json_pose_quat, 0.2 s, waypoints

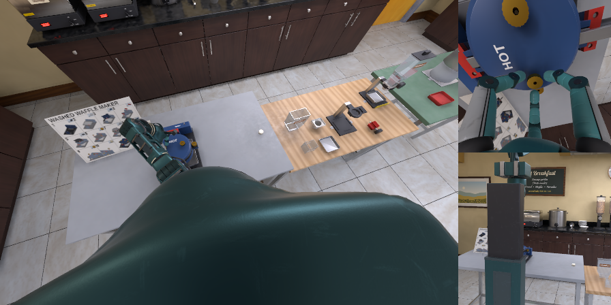R 549 206 173, -8 6 -99, -75 66 10, 37, tips 0 -27 152, 23 13 152, -23 14 153. Base. Camera 88 -18 897, 41 -13 -90, -30 -95 0
{"arm": {"position": [0.549, 0.206, 0.173], "rotation": [0.024, 0.410, -0.910, -0.046], "gripper": 0.037, "thumb": [0.000, -0.027, 0.152], "index": [0.023, 0.013, 0.152], "middle": [-0.023, 0.014, 0.153]}, "base": [0.000, 0.000, 0.000]}

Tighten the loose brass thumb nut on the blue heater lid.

{"arm": {"position": [0.549, 0.205, 0.172], "rotation": [0.031, 0.622, -0.782, -0.036], "index": [0.023, 0.013, 0.153]}}
